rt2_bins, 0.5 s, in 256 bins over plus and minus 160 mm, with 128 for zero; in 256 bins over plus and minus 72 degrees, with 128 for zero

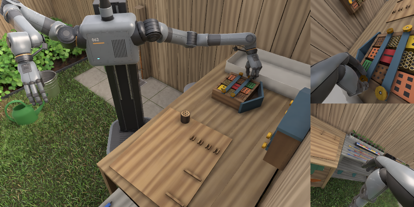R 450 -261 354, 0 1 -100, 94 34 1, 96, tips 17 -13 122, 29 106 123, 6 107 125, -18 107 121. L 96 814 99, 0 0 -100, -97 -26 0, 16, tips 16 -29 123, 25 -61 124, 6 -62 124, -14 -43 56. Base. Camera 1196 233 946, -73 -1 -68, 3 100 -5

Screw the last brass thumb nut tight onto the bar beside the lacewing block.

0 128 128 128 128 128 128 0 128 128 128 128 128 128 128 128 128 128 128 128 125 129 129 129 128 93 251 128 127 128 128 127 129 128 127 128 128 128 128 128 128 128
